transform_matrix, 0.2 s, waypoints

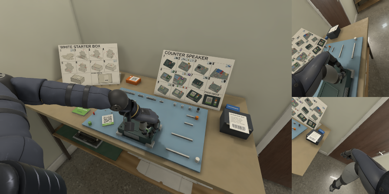R 500 -304 312, 0 0 -100, 100 0 0, 96, tips 15 -12 123, 21 106 124, 4 106 125, -13 107 122, -28 104 102. L 443 235 88, 3 -3 -100, -76 65 -4, 2, tips 15 -34 124, 16 -58 126, 7 -45 63, -10 -43 56, -22 -42 51. Base. Head 33 37. Camera 123 47 559, 67 43 -60, 54 -84 0
right matrix: 0.000 1.000 0.000 0.500 1.000 0.000 0.000 -0.304 0.000 0.000 -1.000 0.312; gripper: 0.096; thumb: 0.015 -0.012 0.123; index: 0.021 0.106 0.124; middle: 0.004 0.106 0.125; ring: -0.013 0.107 0.122; little: -0.028 0.104 0.102
left matrix: -0.654 -0.756 0.027 0.443 -0.756 0.654 -0.025 0.235 0.002 -0.037 -0.999 0.088; gripper: 0.002; thumb: 0.015 -0.034 0.124; index: 0.016 -0.058 0.126; middle: 0.007 -0.045 0.063; ring: -0.010 -0.043 0.056; little: -0.022 -0.042 0.051
base: 0.000 0.000 0.000
head: 0.575 0.645

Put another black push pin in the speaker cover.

right matrix: 0.000 1.000 0.000 0.500 1.000 0.000 0.000 -0.305 0.000 0.000 -1.000 0.312
left matrix: -0.654 -0.756 0.025 0.444 -0.757 0.653 -0.025 0.234 0.002 -0.035 -0.999 0.084; gripper: 0.000; thumb: 0.017 -0.043 0.121; index: 0.018 -0.047 0.122
head: 0.573 0.645
